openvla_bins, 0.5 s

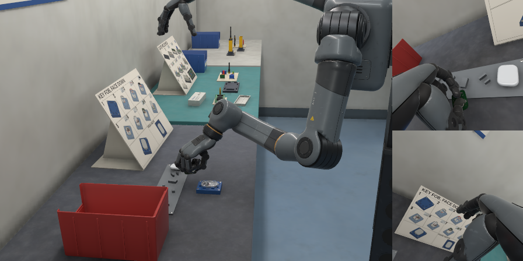R -62 -324 1460, 2 94 34, -91 -12 39, 96, tips 17 -13 122, 29 106 124, 6 107 125, -18 107 121. L -12 132 1417, 0 90 43, 93 -16 33, 5, tips 17 -31 108, 25 -61 109, 6 -44 71, -13 -40 63. Camera 1446, -2 -94 -34

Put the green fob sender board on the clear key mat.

128 128 128 128 128 128 255 128 128 128 128 128 128 128 128 128 128 128 128 167 143 96 130 185 149 9 128 128 128 128 129 127 128 128 128 128 128 128
